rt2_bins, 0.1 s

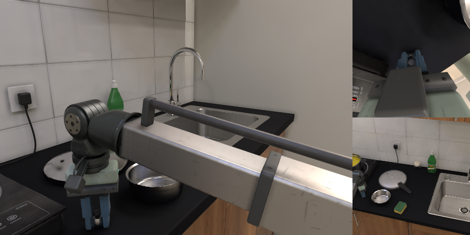R 567 669 17, 0 0 -100, 0 -100 0, 23. Camera 71 587 366, 95 -16 -26, -17 -98 -1

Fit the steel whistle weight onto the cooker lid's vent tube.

0 129 128 137 128 128 128 255
